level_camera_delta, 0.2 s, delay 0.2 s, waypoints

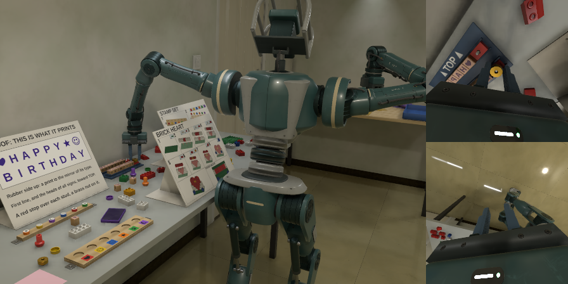R 653 289 1656, 0 100 1, 6 1 -100, 31. L -353 591 1818, -1 100 0, 100 1 8, 28. Base. Camera 633, 1 27 96, 100 -2 0

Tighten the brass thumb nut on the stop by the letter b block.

R500500500 L504501498498597499496 B499500500
